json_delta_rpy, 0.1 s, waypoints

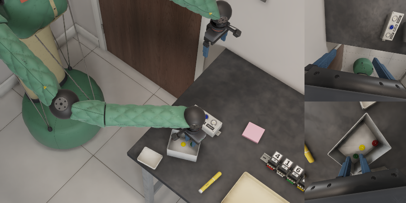R 980 70 857, 0 0 -100, -100 3 0, 26. L 814 399 1056, 0 0 -100, 0 -100 0, 110. Camera 1417 -591 2465, -37 37 -85, 73 69 -2

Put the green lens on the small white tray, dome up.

{"right": {"position": {"x": 1.3, "y": 10.2, "z": -27.4}, "rotation": {"roll": 0.0, "pitch": -0.1, "yaw": 0.1}}, "left": {"position": {"x": 0.0, "y": -0.3, "z": 0.2}, "rotation": {"roll": 0.0, "pitch": -0.1, "yaw": 0.0}}}
